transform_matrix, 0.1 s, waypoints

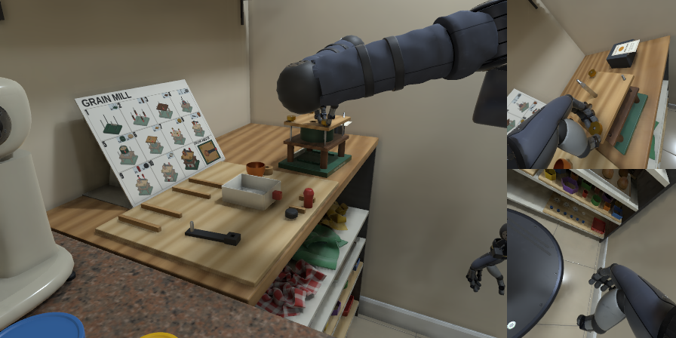R 96 -290 488, -37 0 -93, 93 0 -37, 60, tips 15 9 125, 21 84 126, 4 85 125, -12 85 122, -28 87 109. L 497 120 1069, 0 1 -100, -96 29 0, 18, tips 14 -30 124, 23 -64 125, 6 -61 124, -10 -41 58, -21 -41 52. Camera -154 956 1308, 71 -61 -35, -65 -76 -1
right matrix: 0.002 0.928 -0.371 0.096 1.000 -0.001 0.002 -0.290 0.001 -0.371 -0.928 0.488; gripper: 0.060; thumb: 0.015 0.009 0.125; index: 0.021 0.084 0.126; middle: 0.004 0.085 0.125; ring: -0.012 0.085 0.122; little: -0.028 0.087 0.109
left matrix: -0.293 -0.956 0.005 0.497 -0.956 0.293 0.008 0.120 -0.009 -0.002 -1.000 1.069; gripper: 0.018; thumb: 0.014 -0.030 0.124; index: 0.023 -0.064 0.125; middle: 0.006 -0.061 0.124; ring: -0.010 -0.041 0.058; little: -0.021 -0.041 0.052

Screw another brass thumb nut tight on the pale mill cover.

right matrix: -0.004 0.928 -0.371 0.096 1.000 0.005 0.000 -0.291 0.002 -0.371 -0.928 0.487; middle: 0.004 0.084 0.125; little: -0.027 0.087 0.109
left matrix: -0.521 -0.853 0.005 0.499 -0.853 0.521 0.003 0.118 -0.005 -0.002 -1.000 1.069; gripper: 0.003; thumb: 0.019 -0.051 0.117; index: 0.022 -0.055 0.123; middle: 0.006 -0.054 0.121; ring: -0.010 -0.041 0.057; little: -0.021 -0.041 0.051
